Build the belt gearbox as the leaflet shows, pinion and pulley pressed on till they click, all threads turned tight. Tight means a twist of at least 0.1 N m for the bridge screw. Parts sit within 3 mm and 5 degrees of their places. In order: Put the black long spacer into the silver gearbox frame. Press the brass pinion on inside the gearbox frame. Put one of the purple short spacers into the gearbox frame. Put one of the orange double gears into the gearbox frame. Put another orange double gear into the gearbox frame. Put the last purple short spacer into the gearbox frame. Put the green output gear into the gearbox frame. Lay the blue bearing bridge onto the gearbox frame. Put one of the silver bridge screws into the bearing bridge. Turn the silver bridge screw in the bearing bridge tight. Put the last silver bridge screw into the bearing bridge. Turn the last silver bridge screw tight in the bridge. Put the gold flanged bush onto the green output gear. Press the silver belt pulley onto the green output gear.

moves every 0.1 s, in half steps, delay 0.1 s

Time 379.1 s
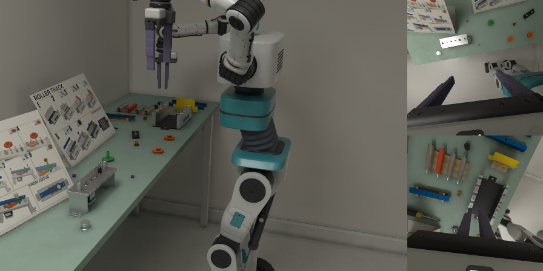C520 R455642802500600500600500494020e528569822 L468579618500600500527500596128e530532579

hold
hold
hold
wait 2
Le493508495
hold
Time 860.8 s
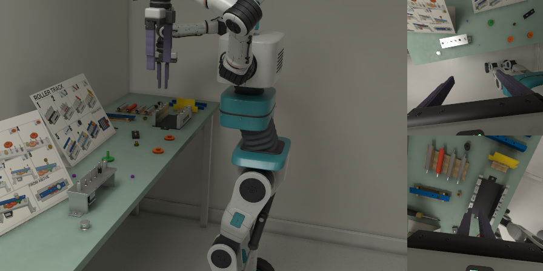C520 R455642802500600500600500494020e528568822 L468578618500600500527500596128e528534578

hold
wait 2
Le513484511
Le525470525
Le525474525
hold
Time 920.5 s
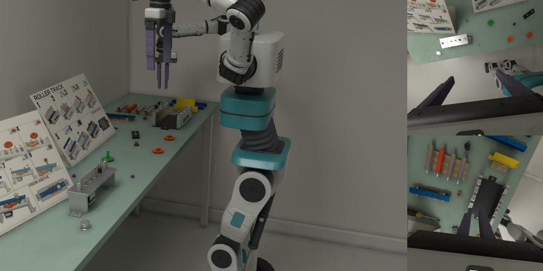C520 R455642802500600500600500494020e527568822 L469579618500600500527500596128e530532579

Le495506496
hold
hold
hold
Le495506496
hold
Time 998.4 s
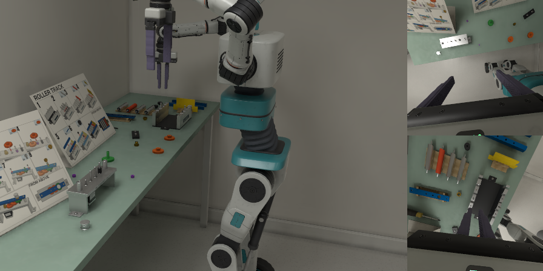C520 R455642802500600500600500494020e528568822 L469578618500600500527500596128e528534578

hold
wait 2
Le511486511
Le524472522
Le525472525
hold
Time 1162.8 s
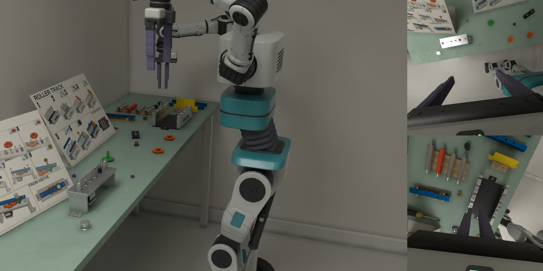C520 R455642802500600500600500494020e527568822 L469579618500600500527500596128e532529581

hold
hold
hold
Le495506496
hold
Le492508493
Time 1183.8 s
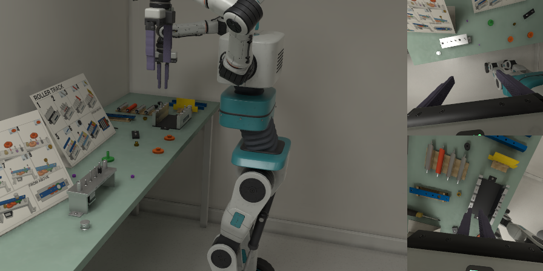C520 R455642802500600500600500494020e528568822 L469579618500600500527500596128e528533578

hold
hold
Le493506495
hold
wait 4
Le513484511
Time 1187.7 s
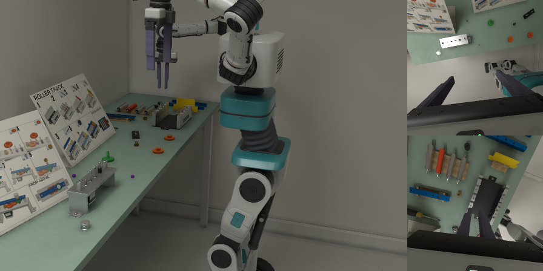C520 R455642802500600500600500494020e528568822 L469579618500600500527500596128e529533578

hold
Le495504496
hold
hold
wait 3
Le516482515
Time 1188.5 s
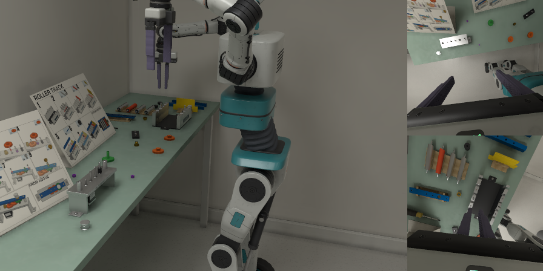C520 R455642802500600500600500494020e527568822 L469579618500600500527500596128e528534578

Le527470525
Le522478521
hold
hold
hold
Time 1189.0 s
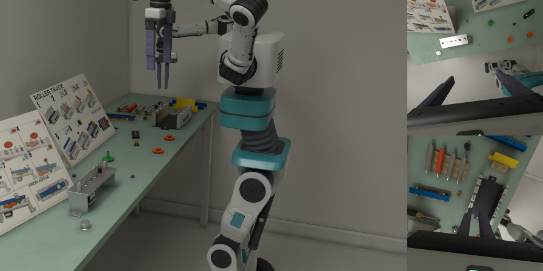C520 R455642802500600500600500494020e528568822 L469579618500600500527500596128e532529582

hold
Le496504494
hold
hold
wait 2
Le493506495
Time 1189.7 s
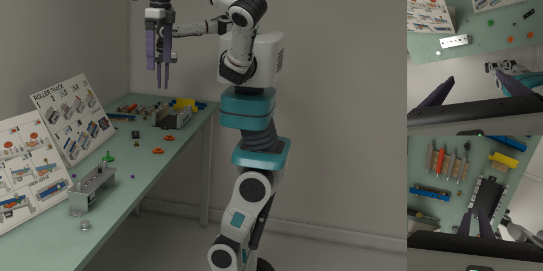C520 R455642802500600500600500494020e527568822 L468579618500600500527500596128e532530581

hold
Le492508493
hold
hold
hold
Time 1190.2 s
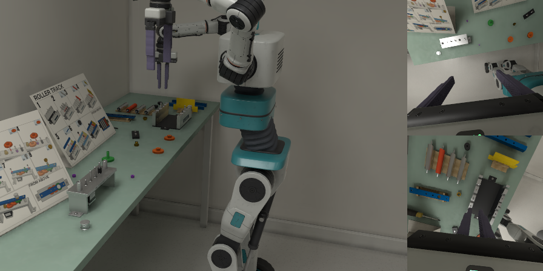C520 R455642802500600500600500494020e527568822 L469579618500600500527500596128e530531579

hold
Le493508495
hold
hold
hold
hold
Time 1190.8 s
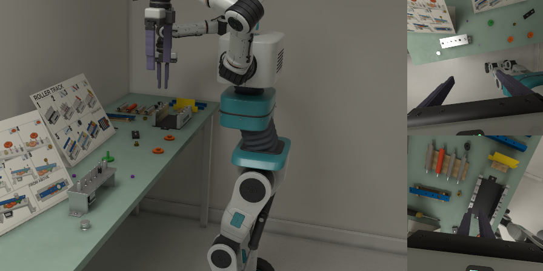C520 R455642802500600500600500494020e528568822 L468579618500600500527500596128e529533579

hold
Le494506493
hold
hold
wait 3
Le493508495
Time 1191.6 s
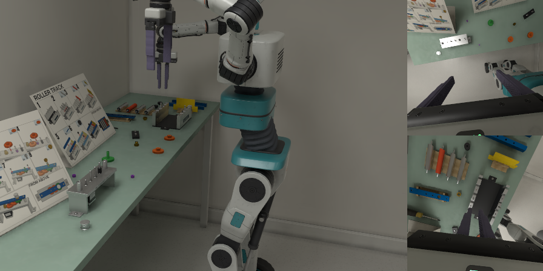C520 R455642802500600500600500494020e527568822 L469579618500600500527500596128e528533578

hold
hold
hold
hold
hold
Le511486511
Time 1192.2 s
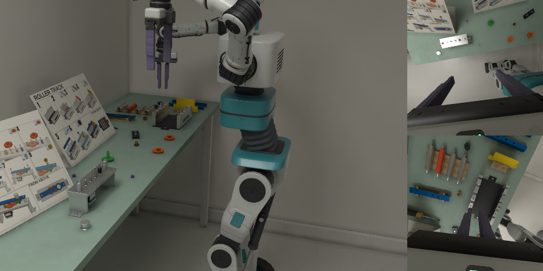C520 R455642802500600500600500494020e528568822 L468579618500600500527500596128e528534577

Le524472522
Le525472525
hold
hold
hold
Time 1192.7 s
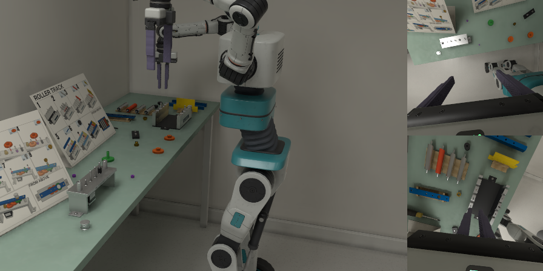C520 R455643802500600500600500494020e527568822 L469579618500600500527500596128e532529581

hold
hold
Le494506493
hold
hold
hold
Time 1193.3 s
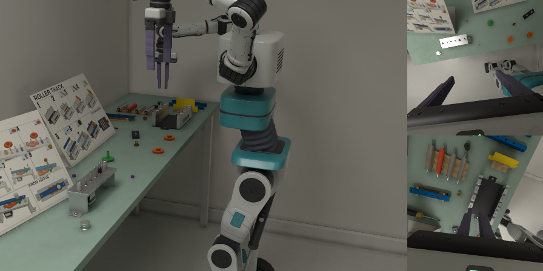C520 R455642802500600500600500494020e527568822 L468579618500600500527500596128e531530580

hold
hold
Le494508493
hold
hold
hold
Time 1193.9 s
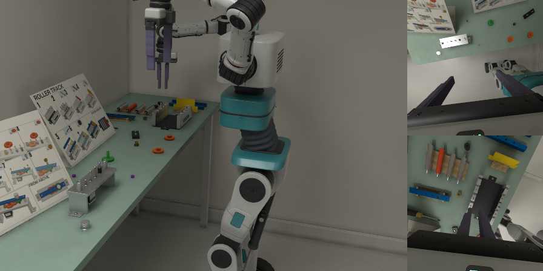C520 R455642802500600500600500494020e527568822 L469579617500600500527500596128e530531580

hold
Le495506496
hold
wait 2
Le495504496
hold
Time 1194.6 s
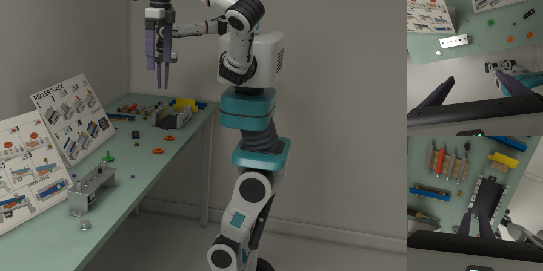C520 R455642802500600500600500494020e528568822 L468579618500600500527500596128e530532579

Le494508493
hold
hold
hold
hold
Le495506496
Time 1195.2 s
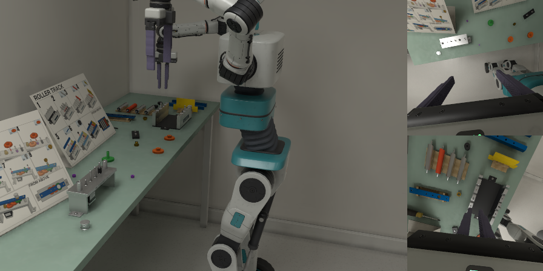C520 R455642802500600500600500494020e527568822 L469579618500600500527500596128e528533578

hold
hold
hold
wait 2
Le514482514
Le527468525
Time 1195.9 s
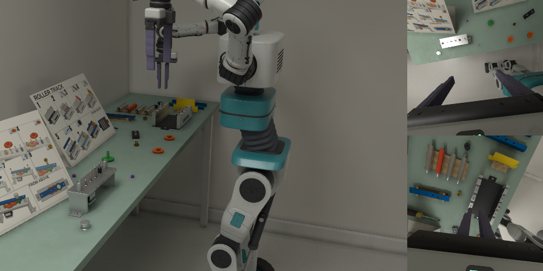C520 R455642802500600500600500494020e528568822 L468579618500600500527500596128e528534577

Le524474522
hold
hold
hold
hold
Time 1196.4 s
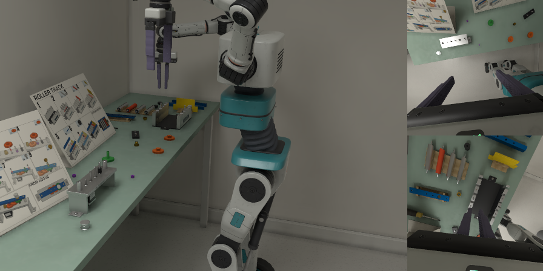C520 R455642802500600500600500494020e527568822 L468579617500600500527500596128e532529581

Le496506494
hold
hold
hold
hold
Le493506495
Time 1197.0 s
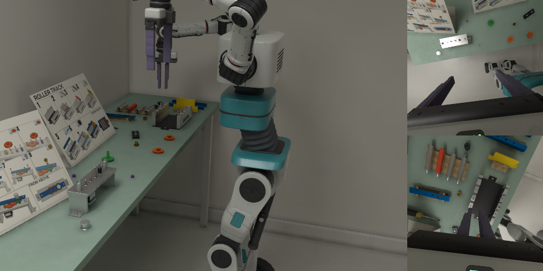C520 R455642802500600500600500494020e527568822 L469579618500600500527500596128e531530581

hold
Le494508493
hold
hold
hold
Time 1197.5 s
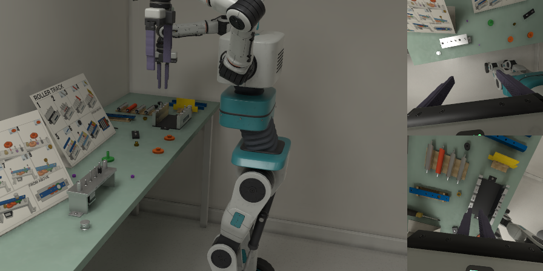C520 R455642802500600500600500494020e528568822 L469579618500600500527500596128e530532579

hold
hold
Le494508493
hold
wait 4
Le493506495
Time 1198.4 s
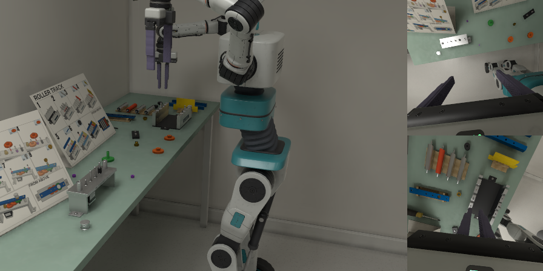C520 R455642802500600500600500494020e528568822 L468579618500600500527500596128e529533579

hold
hold
hold
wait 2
Le493506495
hold
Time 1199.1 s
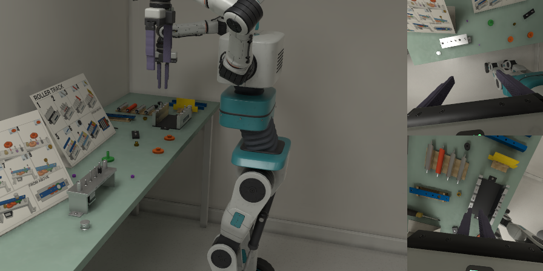C520 R455642802500600500600500494020e528568822 L469579618500600500527500596128e528533578

hold
hold
hold
Le514484514
Le527470525
Le524474522
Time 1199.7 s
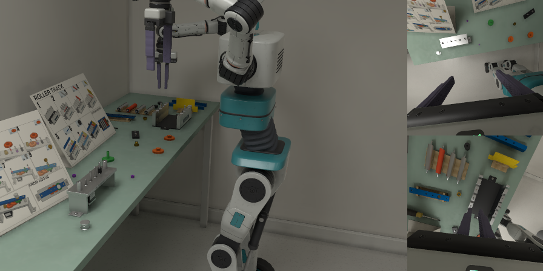C520 R455643802500600500600500494020e527568822 L468579617500600500527500596128e529533578

hold
hold
hold
hold
hold
Le494508493
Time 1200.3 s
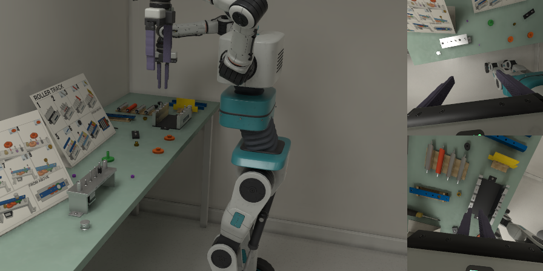C520 R455642802500600500600500494020e527568822 L469579618500600500527500596128e532529581

hold
hold
hold
hold
hold
Le494506493
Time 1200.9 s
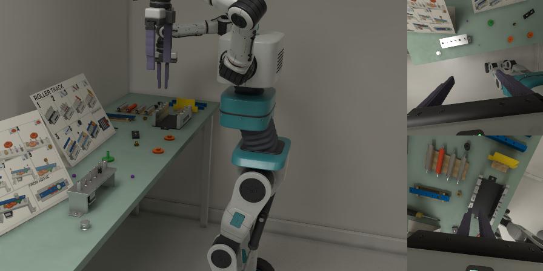C520 R455642802500600500600500494020e528568822 L468579618500600500527500596128e531530580

hold
hold
hold
hold
Le495506496
hold
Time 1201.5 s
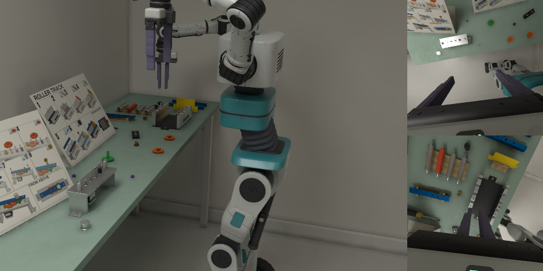C520 R455642802500600500600500494020e527568822 L469579618500600500527500596128e530531580

Le493506495
hold
hold
hold
hold
Le495506496
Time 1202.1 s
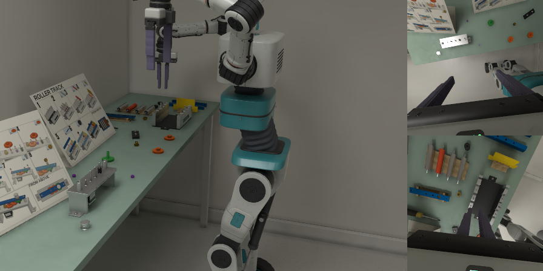C520 R455642802500600500600500494020e528568822 L468579618500600500527500596128e529533579

hold
hold
hold
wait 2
Le494506493
hold
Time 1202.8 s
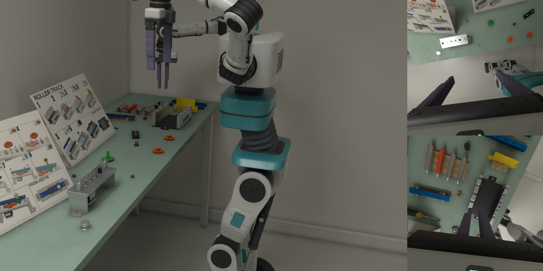C520 R455642802500600500600500494020e528568822 L468579618500600500527500596128e529533578

hold
hold
hold
hold
Le512486513
Le525472525
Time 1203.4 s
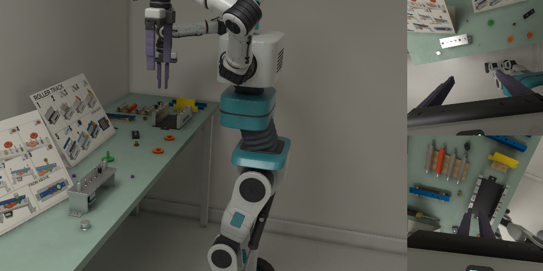C520 R455642802500600500600500494020e527568822 L468579618500600500527500596128e528534577

Le523472524
hold
hold
hold
hold
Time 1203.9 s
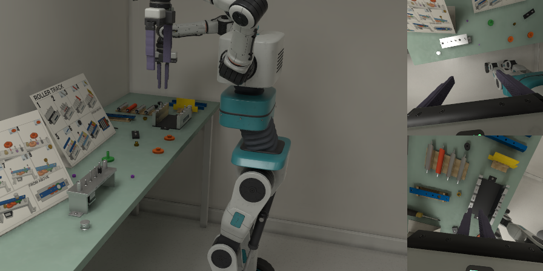C520 R455642802500600500600500494020e527568822 L468579617500600500527500596128e532529581

hold
Le494508493
hold
hold
hold
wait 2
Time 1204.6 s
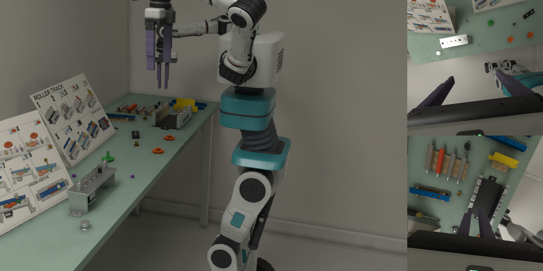C520 R455642802500600500600500494020e527568822 L469579618500600500527500596128e531530580

Le494506493
hold
hold
hold
hold
Le495506496
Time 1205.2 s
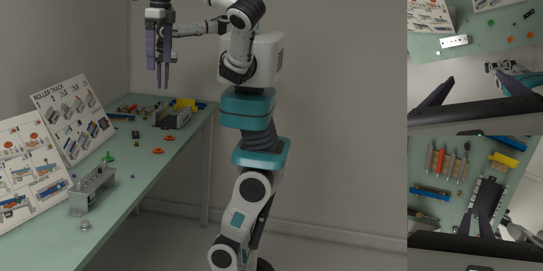C520 R455642802500600500600500494020e527568822 L469579618500600500527500596128e530531580

hold
Le493508495
hold
hold
hold
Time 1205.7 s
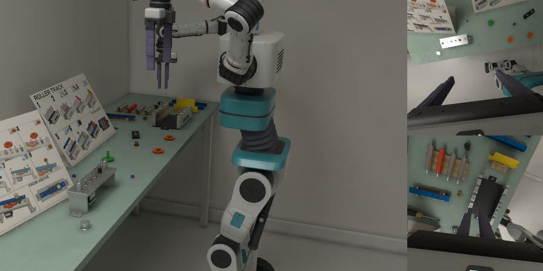C520 R455642802500600500600500494020e528568822 L468579618500600500527500596128e529533579

hold
hold
Le495504496
hold
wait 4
Le493508495
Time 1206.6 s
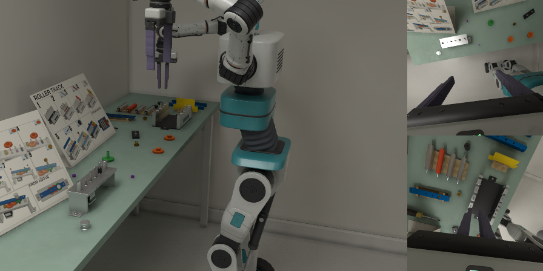C520 R455642802500600500600500494020e527568822 L469579618500600500527500596128e529533578

hold
hold
hold
hold
hold
Le511486511
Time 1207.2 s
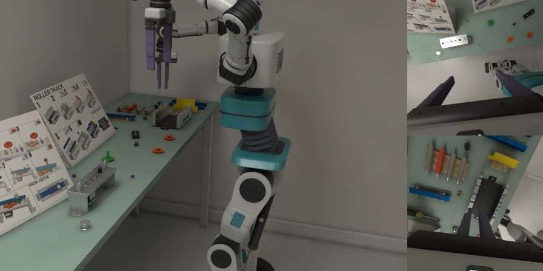C520 R455642802500600500600500494020e528568822 L468579618500600500527500596128e528534577

Le524472522
Le525472525
hold
hold
hold
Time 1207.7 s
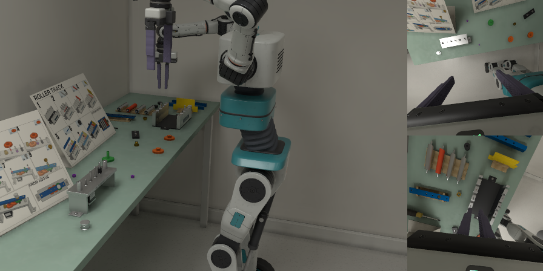C520 R455643802500600500600500494020e528568822 L469579618500600500527500596128e532529581

hold
hold
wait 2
Le494506493
hold
hold
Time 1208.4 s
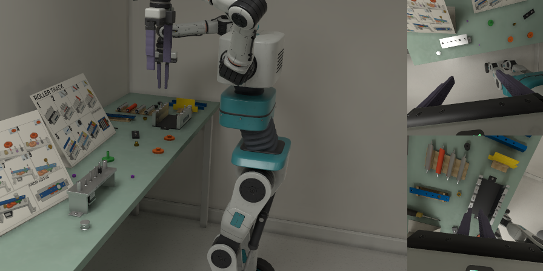C520 R455642802500600500600500494020e527568822 L468579618500600500527500596128e531530581

hold
hold
hold
Le494506493
hold
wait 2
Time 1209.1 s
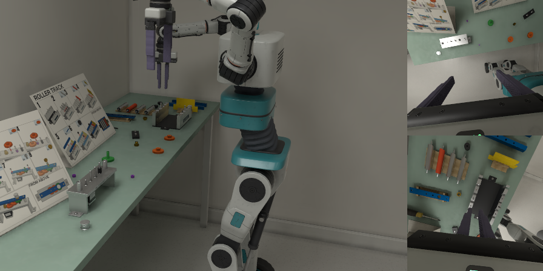C520 R455642802500600500600500494020e527568822 L469579618500600500527500596128e530531580

hold
Le495506496
hold
Le493508495
hold
hold
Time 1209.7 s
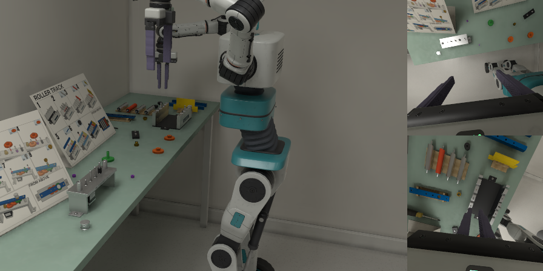C520 R455642802500600500600500494020e528568822 L468579618500600500527500596128e529532579

hold
hold
Le495504496
hold
hold
hold
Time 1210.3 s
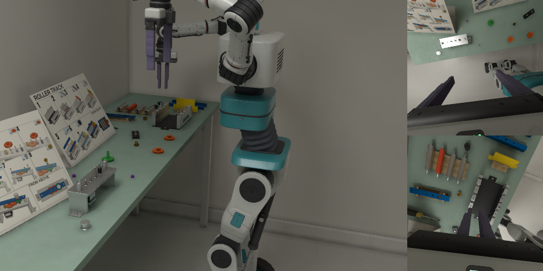C520 R455642802500600500600500494020e528568822 L468579617500600500527500596128e529533578

hold
Le495504496
hold
hold
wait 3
Le514484514
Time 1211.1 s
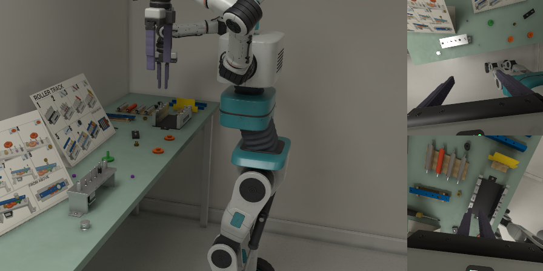C520 R455642802500600500600500494020e527568822 L469579618500600500527500596128e528534578

Le527470525
Le522476521
hold
hold
hold
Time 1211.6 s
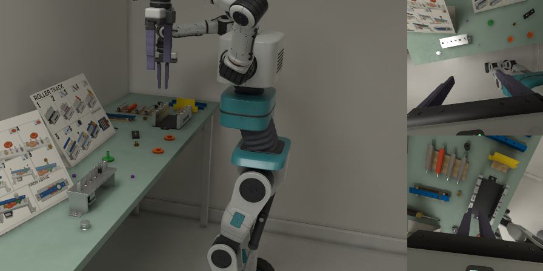C520 R455642802500600500600500494020e528568822 L469578618500600500527500596128e532529581

hold
Le494506493
hold
hold
hold
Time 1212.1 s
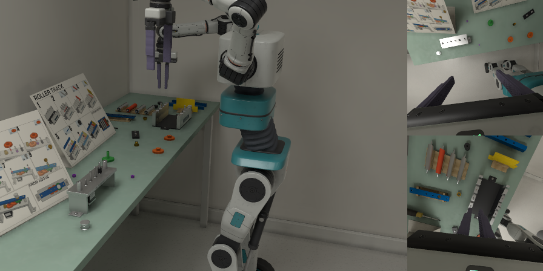C520 R455642802500600500600500494020e527568822 L468579618500600500527500596128e531530581

hold
hold
Le494508493
hold
hold
hold
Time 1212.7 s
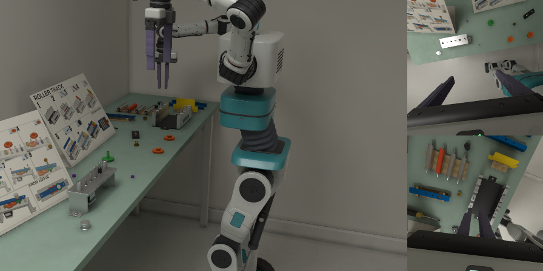C520 R455642802500600500600500494020e527568822 L469579617500600500527500596128e530531580

Le493508495
hold
hold
hold
hold
Le494506493
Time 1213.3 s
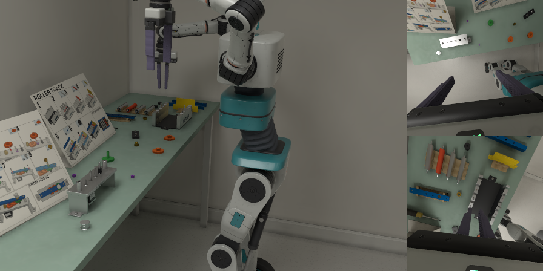C520 R455642802500600500600500494020e528568822 L468579618500600500527500596128e530532579

hold
hold
Le495506496
hold
hold
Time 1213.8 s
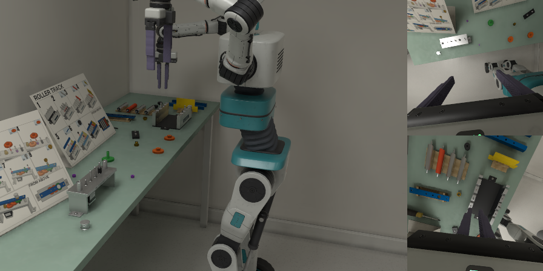C520 R455642802500600500600500494020e527568822 L469579618500600500527500596128e528533578

hold
hold
hold
Le495504496
hold
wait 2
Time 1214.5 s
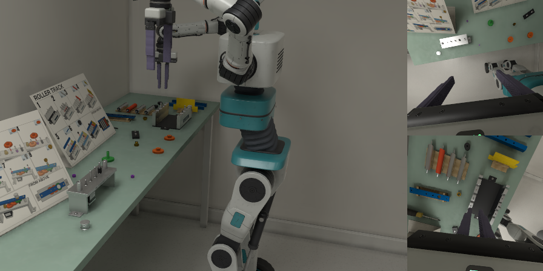C520 R455642802500600500600500494020e527568822 L468578618500600500527500596128e528534577

hold
hold
Le516482515
Le528468528
Le523474524
hold
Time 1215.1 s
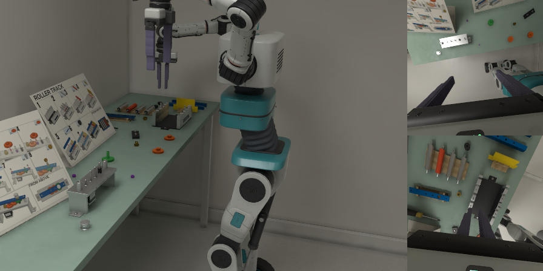C520 R455643802500600500600500494020e527568822 L469579618500600500527500596128e531531580

hold
hold
hold
hold
hold
Le494506493
